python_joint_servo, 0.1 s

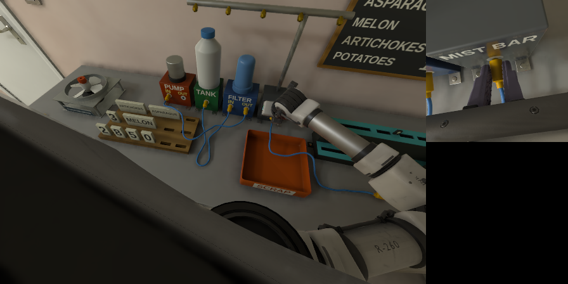R joints 61 89 -92 121 -120 65 55, 783 29 61, 58 14 -81, 22 -98 -1, 16. Torso joints 637. Base. Camera 234 32 558, 52 26 -81, 44 -90 0
arm.servo_j([1.061, 1.561, -1.613, 2.114, -2.101, 1.128, 0.960])
arm.gripper.move(0.016)
torso.move(0.637)
base.move(0.000, 0.000, 0.000)

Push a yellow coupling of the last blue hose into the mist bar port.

arm.servo_j([1.042, 1.554, -1.615, 2.088, -2.131, 1.117, 0.966])
arm.gripper.move(0.000)
